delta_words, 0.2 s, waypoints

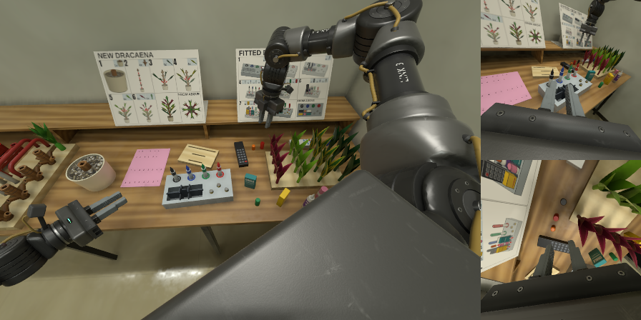R 101 472 571, -7 100 -4, 64 2 -77, 29. L -353 463 218, 60 21 77, 79 0 -61, 19. Base. Head -32 52. Camera 659, 0 79 62, 100 0 0

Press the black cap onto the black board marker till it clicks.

R right 44 down 38 away 21 ccw 1 tipright 1 L right 0 B500500500
